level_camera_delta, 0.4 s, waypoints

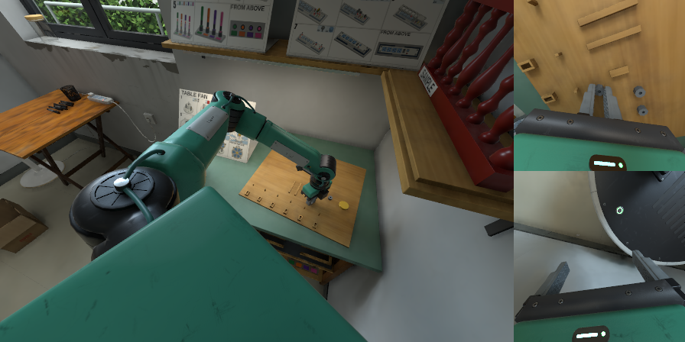R 117 1037 -390, -1 100 1, -8 -1 100, 110. L 228 666 416, 0 100 0, 85 1 53, 15. Base. Head 46 49. Camera 1472, 0 75 66, 100 0 0

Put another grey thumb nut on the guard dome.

R500500500 L494476501500499500485 B500500500 E499500
